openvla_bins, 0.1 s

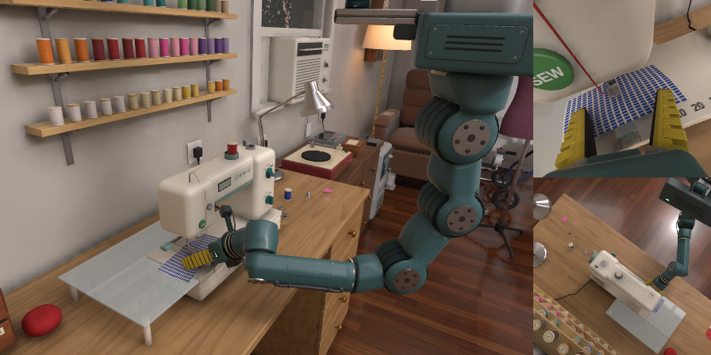R -166 198 930, -66 29 69, 63 -28 73, 92. Base. Camera 632, 3 -92 -38

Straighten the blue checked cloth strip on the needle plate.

131 123 124 127 129 125 254 128 128 128
